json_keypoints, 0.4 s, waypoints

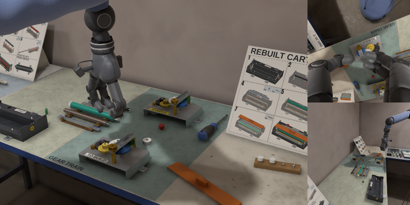R 544 -297 198, 0 0 -100, 8 100 0, 24, tips 0 -24 158, 15 23 160, -15 22 160. Base. Camera 30 -1209 727, 53 73 -44, 80 -60 -4
{"arm": {"points": [543.2, -297.3, 318.1, 541.8, -319.0, 198.0, 545.3, -275.4, 198.1], "thumb": [0.0, -23.9, 158.4], "index": [15.2, 22.5, 159.8], "middle": [-15.2, 22.0, 159.8]}, "base": [0.0, 0.0, 0.000]}

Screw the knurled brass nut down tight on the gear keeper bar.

{"arm": {"points": [543.7, -298.2, 320.9, 542.0, -319.9, 200.9, 545.5, -276.4, 200.9], "thumb": [0.0, -23.7, 158.5], "index": [15.2, 22.6, 159.8], "middle": [-15.2, 22.2, 159.7]}, "base": [0.0, 0.1, 0.000]}
